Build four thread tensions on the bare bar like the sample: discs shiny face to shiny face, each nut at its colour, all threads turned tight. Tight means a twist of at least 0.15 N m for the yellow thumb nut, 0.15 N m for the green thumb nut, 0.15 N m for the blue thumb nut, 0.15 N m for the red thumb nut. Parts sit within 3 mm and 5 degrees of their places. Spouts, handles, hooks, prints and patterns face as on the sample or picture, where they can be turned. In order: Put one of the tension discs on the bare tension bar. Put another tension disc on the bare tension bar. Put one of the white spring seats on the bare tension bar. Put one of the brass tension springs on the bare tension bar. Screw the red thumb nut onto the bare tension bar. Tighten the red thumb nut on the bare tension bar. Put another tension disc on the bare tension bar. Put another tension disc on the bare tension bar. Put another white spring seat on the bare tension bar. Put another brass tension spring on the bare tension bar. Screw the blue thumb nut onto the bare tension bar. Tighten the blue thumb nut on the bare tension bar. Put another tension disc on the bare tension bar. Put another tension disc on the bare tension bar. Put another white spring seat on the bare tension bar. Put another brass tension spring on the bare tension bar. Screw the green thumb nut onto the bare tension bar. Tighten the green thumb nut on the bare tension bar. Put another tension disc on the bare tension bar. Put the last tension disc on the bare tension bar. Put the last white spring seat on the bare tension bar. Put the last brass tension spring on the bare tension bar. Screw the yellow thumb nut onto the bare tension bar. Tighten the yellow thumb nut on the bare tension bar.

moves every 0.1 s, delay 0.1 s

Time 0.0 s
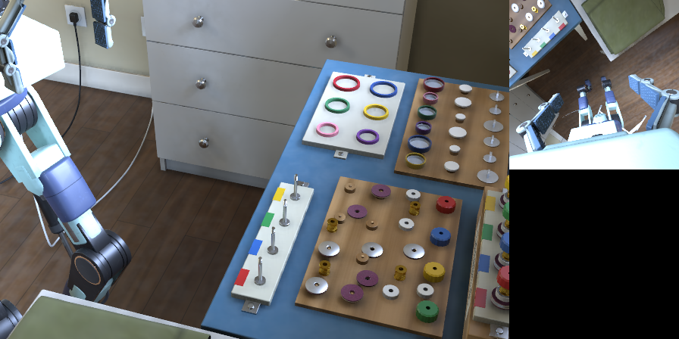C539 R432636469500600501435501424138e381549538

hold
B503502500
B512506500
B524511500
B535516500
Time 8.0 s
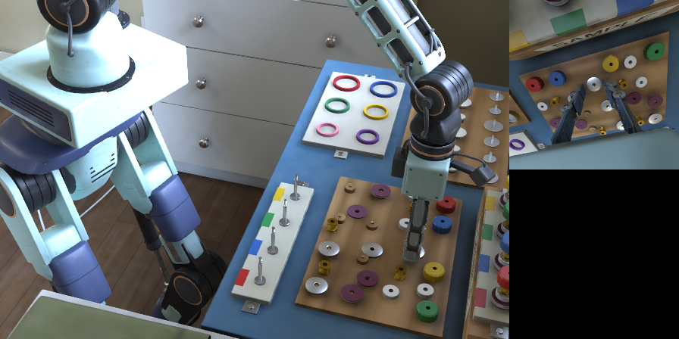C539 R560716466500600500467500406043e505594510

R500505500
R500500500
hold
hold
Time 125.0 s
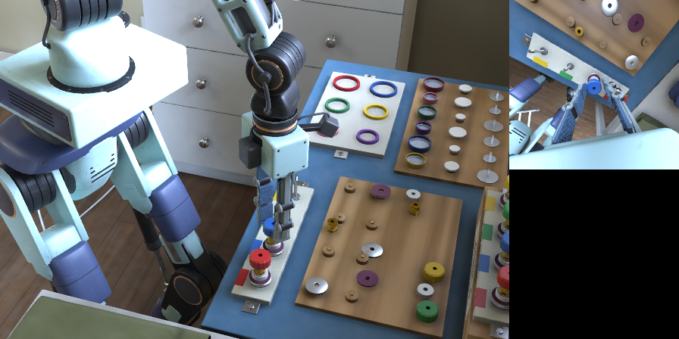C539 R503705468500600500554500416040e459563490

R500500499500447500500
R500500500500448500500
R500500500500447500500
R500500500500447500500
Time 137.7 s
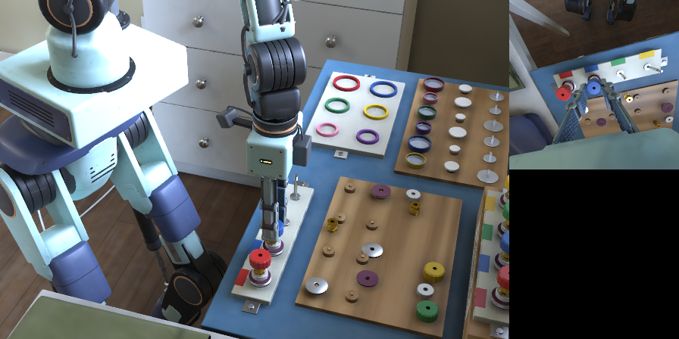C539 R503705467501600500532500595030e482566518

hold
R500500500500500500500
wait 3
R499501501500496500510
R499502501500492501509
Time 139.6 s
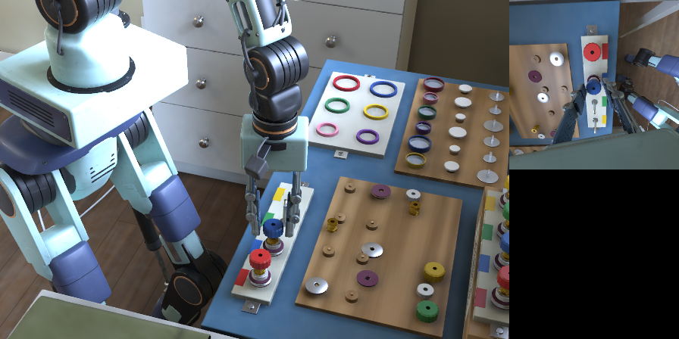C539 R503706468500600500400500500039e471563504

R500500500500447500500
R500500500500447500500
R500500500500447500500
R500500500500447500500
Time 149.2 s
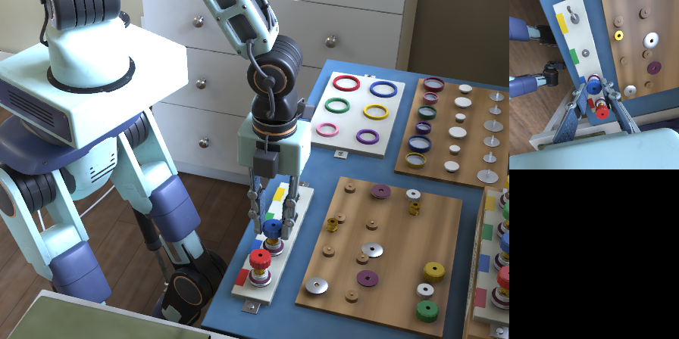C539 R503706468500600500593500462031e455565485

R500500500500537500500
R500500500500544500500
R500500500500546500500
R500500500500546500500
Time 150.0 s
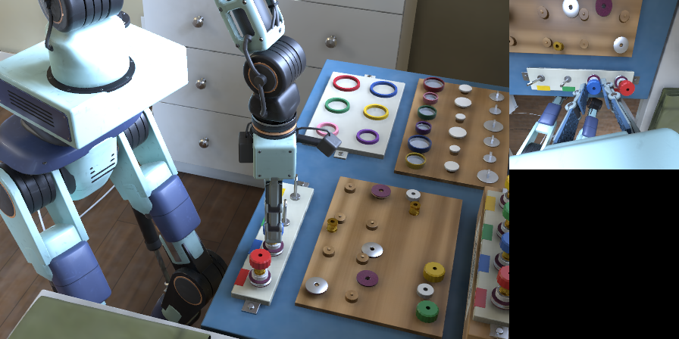C539 R503706468500600500488500401030e462563494

R500501500501546500500
R500501500501546500500
R500501500501546500500
R500501500501545500500
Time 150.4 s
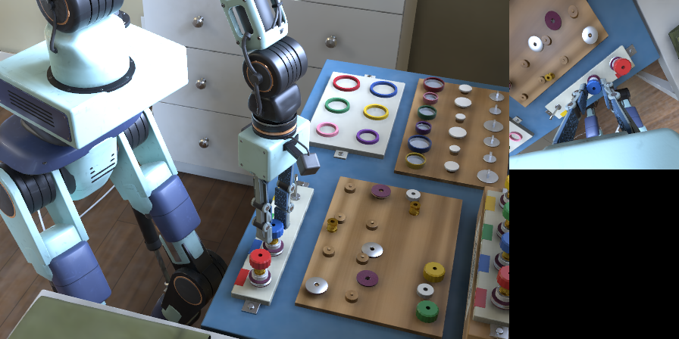C539 R503706468500600500426500432030e467562499

R500501500500538500500
R500501500500529500500
R500501500500526500500
R500501500500525500500
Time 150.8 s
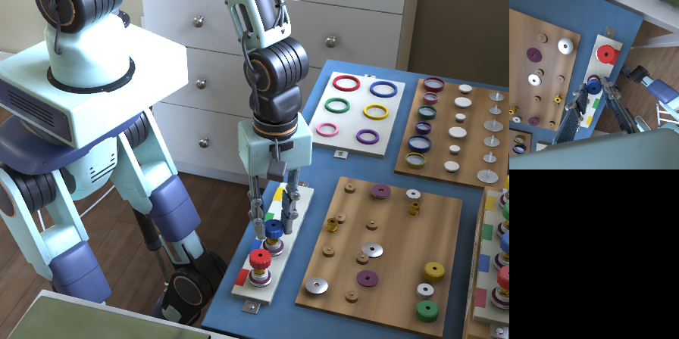C539 R503706468500600500402500480030e470563503

R500501500500524500500
R500501500500524500500
R499501500501525500500
R499501500500525500500
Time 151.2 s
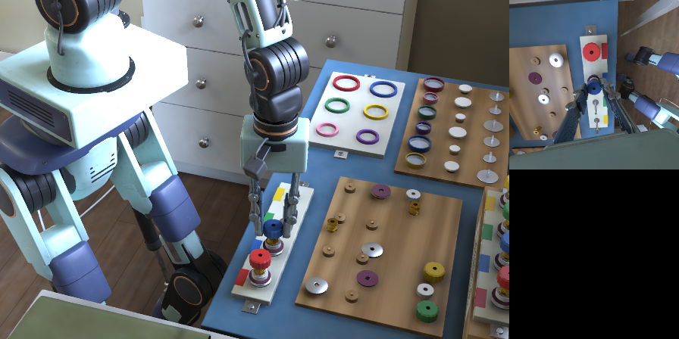C539 R503706468500600500402500519030e473563505

R499501500500524500500
R499501501500525500500
R499501501500525500500
R499501501500524500500
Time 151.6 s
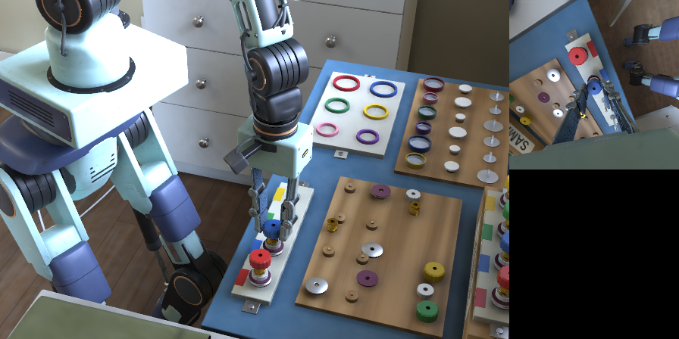C539 R503706468500600500416500554030e475564508

R500500500500496500500
hold
hold
hold
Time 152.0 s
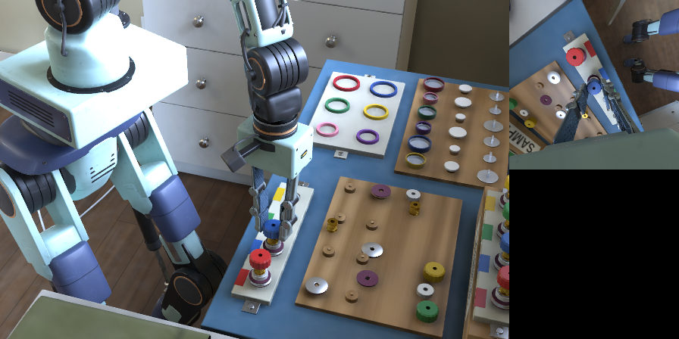C539 R503706468500600500417500555030e475564508

hold
R500500500500505500500
R500500500500510500500
R500500500500508500500
hold
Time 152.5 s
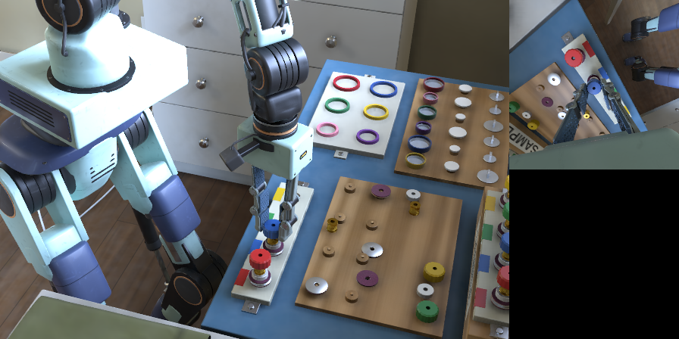C539 R503706468500600500421500561030e475564509

hold
R499500500500501500510
R499500500500501500509
hold
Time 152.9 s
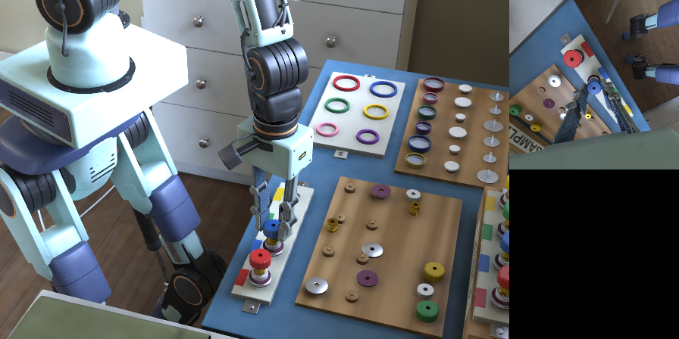C539 R503706468500600500422500563031e476564509

R501500500500500500500
hold
R500500500
hold
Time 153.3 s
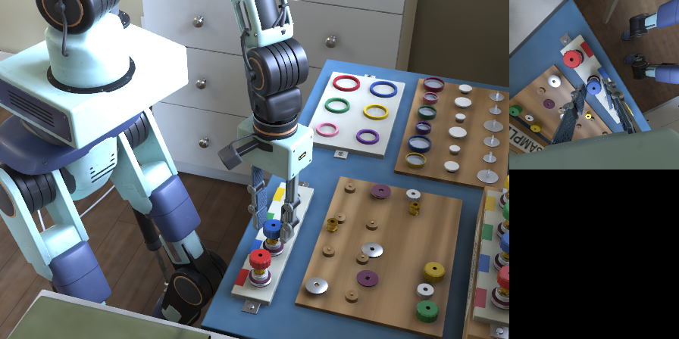C539 R503706468500600500422500563039e476564509

hold
R500498500
R501497500
R501494499
R502492498500500500504
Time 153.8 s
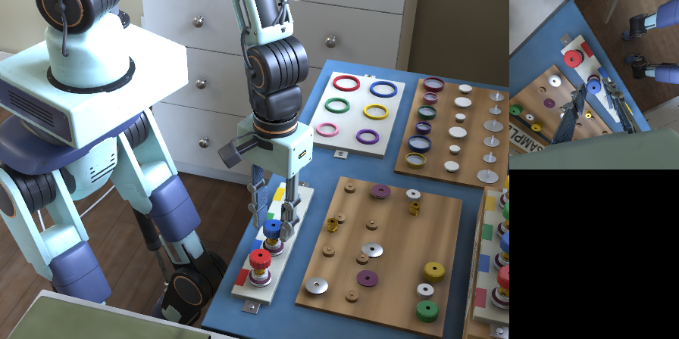C539 R503705468500600500422500563039e475563509

R504490497
R506489494500499500500
R508491490500492500500
R510494487500484500500
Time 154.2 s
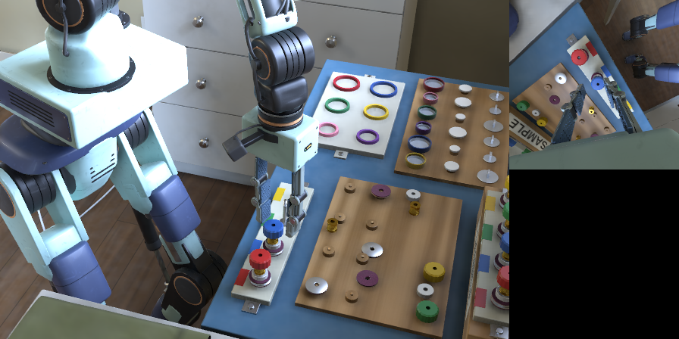C539 R505701465500600500421500561043e474562511

R513498484500476500500
R515501481500468500500
R516505480500462500500
R515508480499459500500
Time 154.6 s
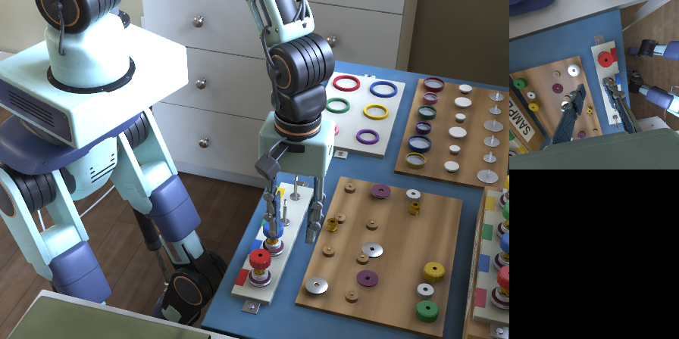C539 R511700458500600501403500524043e475564505

R513510483499457500500
R512512485500455499500
R510512488500454499500
R507511490500456500500
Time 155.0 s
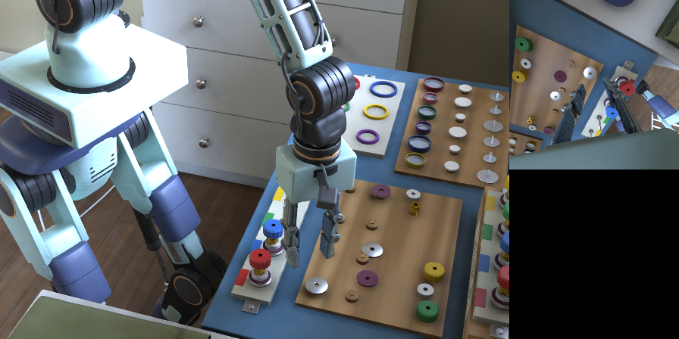C539 R516705450500600500409500458043e476570495

R505509493499459500500
R504507494499462499500
R503505497500467499500
R502503498500474500500
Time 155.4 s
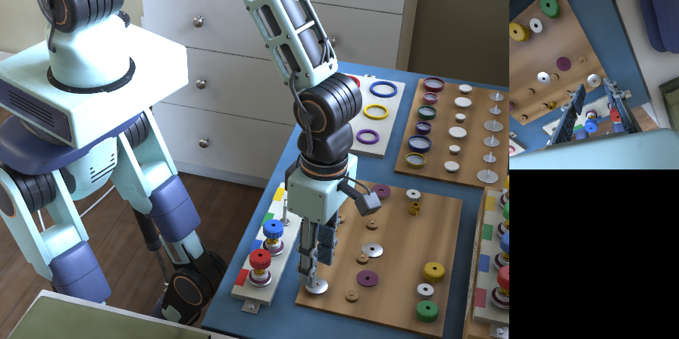C539 R519709447500600500450500414043e475574487

R501502499500485500500
R500501500500495500500
R500500500
hold
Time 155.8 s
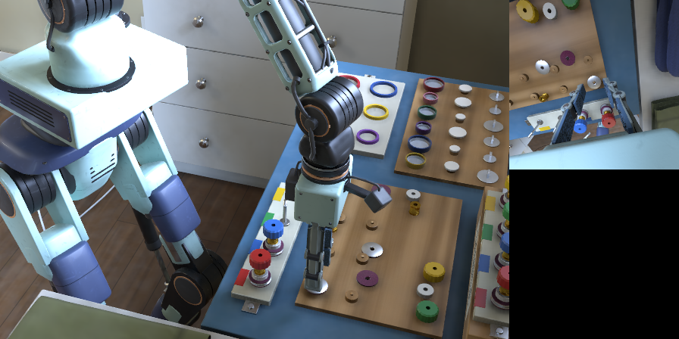C539 R519710447500600500468500405043e474575485

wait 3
R500503500
R500506500
R500509500
R500511500
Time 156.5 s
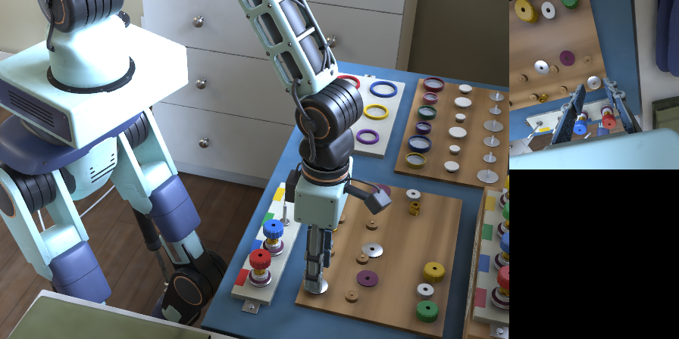C539 R519711447500600500467500406043e474575484

R500510500
R500508500
R500505500
R500503500
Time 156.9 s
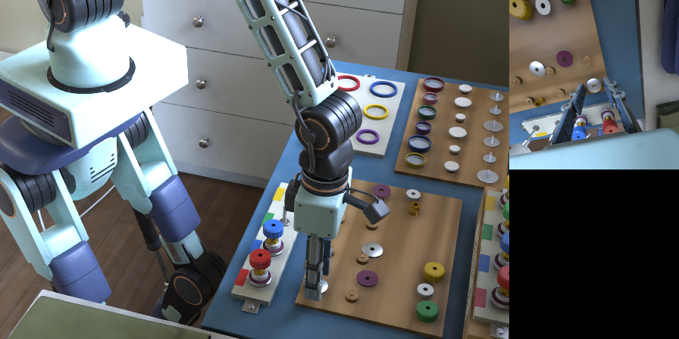C539 R519715447500600500467500406043e476578483

hold
hold
R500500500500500500478
hold
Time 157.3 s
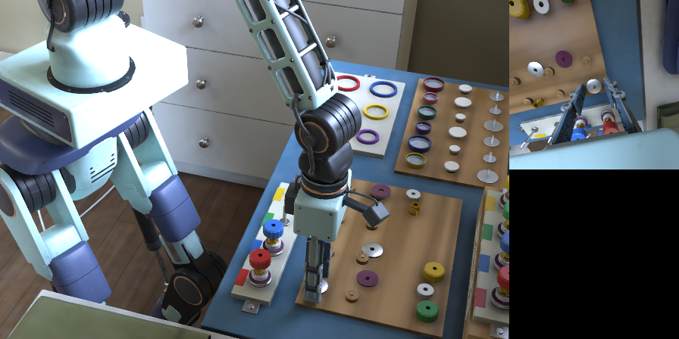C539 R519716447500600500467500406043e476578482

hold
hold
hold
hold
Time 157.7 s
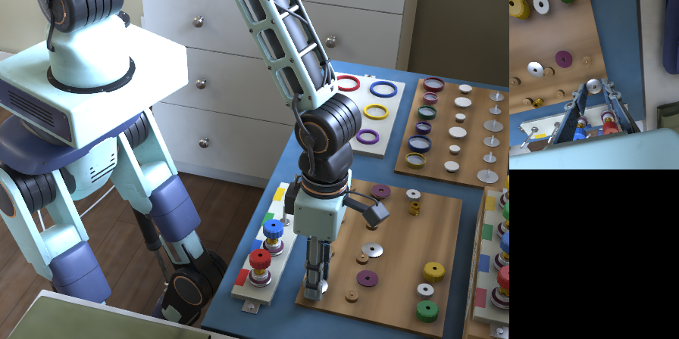C539 R519716447500600500467500406033e476578482

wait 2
R500495500
R500489501
R499481502
R498476504
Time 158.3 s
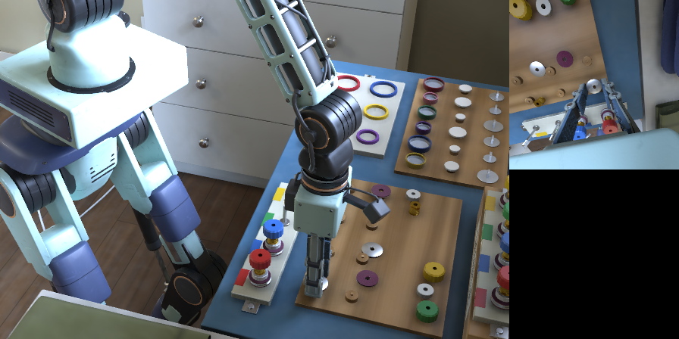C539 R519714447500600500467500406033e475577483

R495473515
R492474528
R489481538
R487490543
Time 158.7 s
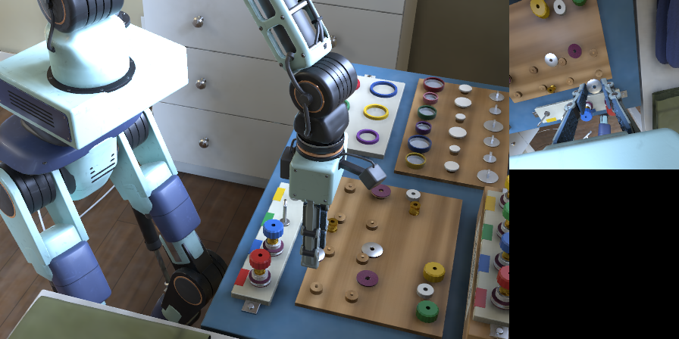C539 R517702454500600500467500406033e470568491

R487499545
R487504544
R489505538
R491504531
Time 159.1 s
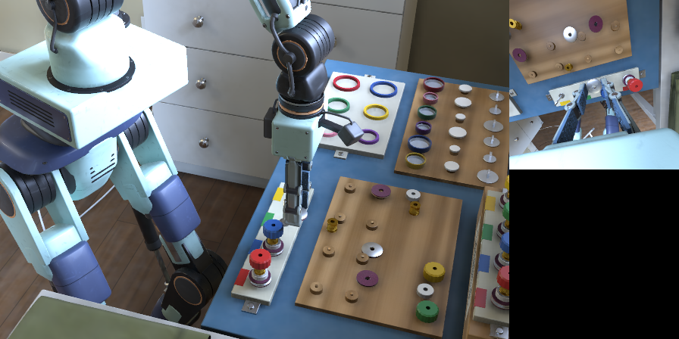C539 R512701473500600499467500406033e466561502

R494503521
R497502513
R498501506
R499501502
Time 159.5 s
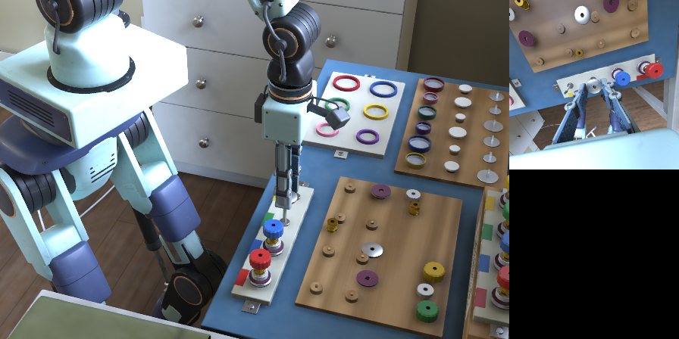C539 R509702483500600500467500406033e466559506

R500500501
hold
R500500500
hold
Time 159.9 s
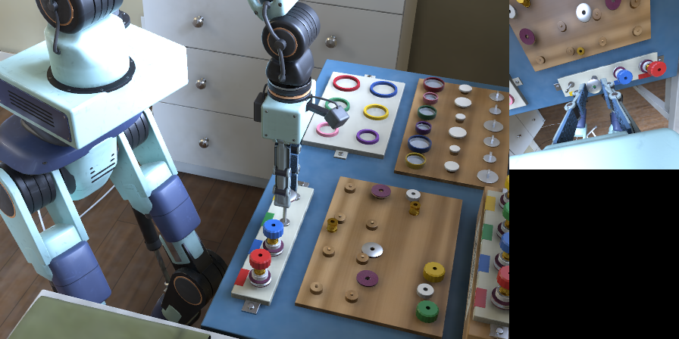C539 R509702484500600500467500406033e466559506

hold
R500501500
R499503500
R499504500
R500504500
